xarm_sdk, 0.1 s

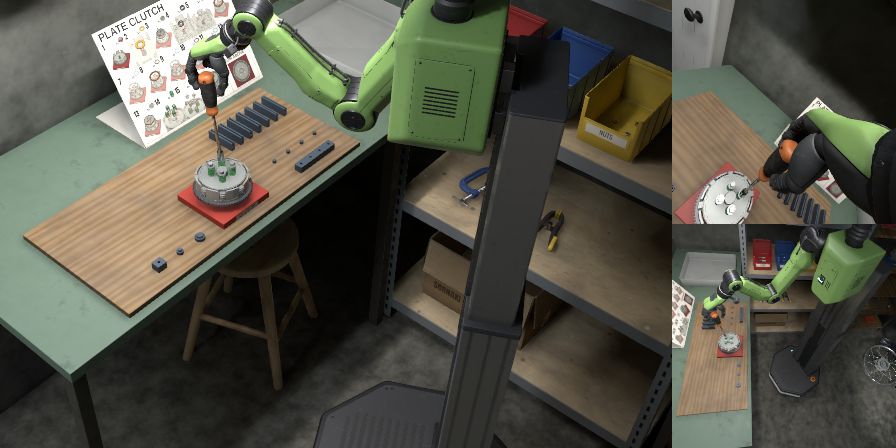R 546 -229 1161, 0 0 -100, 96 -28 0, 41, tips 15 20 124, 24 76 125, 6 75 125, -10 40 66. Base. Camera -8 1325 2317, 12 -72 -69, -98 -20 4
arm.set_servo_cartesian([546.5, -228.9, 1160.8, -179.8, 0.0, 73.6])
arm.set_gripper_position(360)
arm.move_thumb(15.2, 19.9, 124.5)
arm.move_index(23.6, 76.0, 125.2)
arm.move_middle(6.3, 75.1, 125.3)
arm.move_ring(-9.8, 40.4, 65.8)
base.move(0.0, 0.0, 0.0)

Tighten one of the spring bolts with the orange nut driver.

arm.set_servo_cartesian([546.5, -228.3, 1161.0, -180.2, 4.2, 80.1])
arm.set_gripper_position(390)
arm.move_thumb(15.3, 17.0, 124.8)
arm.move_index(23.7, 76.4, 125.2)
arm.move_middle(6.3, 76.2, 125.6)
arm.move_ring(-9.8, 40.6, 65.9)
